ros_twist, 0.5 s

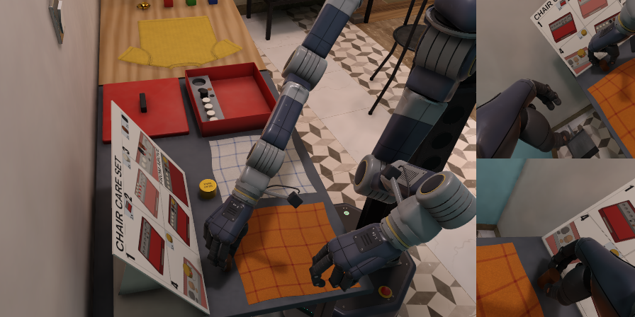R 526 313 816, 17 15 -98, 73 65 22, 22, tips 15 26 125, 24 64 126, 6 62 126, -10 40 66, -22 39 59. L 355 474 951, 11 0 -99, -99 0 -11, 46, tips 15 -16 125, 24 -77 126, 7 -77 125, -10 -40 66, -21 -39 60. Base. Camera 631 851 1633, -16 -71 -69, -98 20 3

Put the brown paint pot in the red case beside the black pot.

right_twist: {linear: {x: -0.002, y: -0.037, z: 0.133}, angular: {x: 0.00, y: 0.00, z: -0.01}}
right_gripper: {position: 0.004}
right_thumb: {thumb_x: 0.002, thumb_y: 0.031, thumb_z: -0.008}
right_index: {index_x: -0.002, index_y: -0.016, index_z: -0.004}
right_middle: {middle_x: 0.000, middle_y: -0.006, middle_z: -0.005}
right_ring: {ring_x: 0.000, ring_y: 0.000, ring_z: -0.006}
right_little: {little_x: 0.002, little_y: 0.000, little_z: -0.006}
left_twist: {linear: {x: 0.000, y: 0.000, z: 0.000}, angular: {x: 0.00, y: 0.00, z: 0.00}}
left_gripper: {position: 0.046}
left_thumb: {thumb_x: 0.000, thumb_y: 0.000, thumb_z: 0.000}
left_index: {index_x: 0.000, index_y: 0.000, index_z: 0.000}
left_middle: {middle_x: 0.000, middle_y: 0.000, middle_z: 0.000}
left_ring: {ring_x: 0.000, ring_y: 0.000, ring_z: 0.000}
left_little: {little_x: 0.000, little_y: 0.000, little_z: 0.000}
cmd_vel: {linear: {x: 0.000, y: 0.000}, angular: {z: 0.000}}
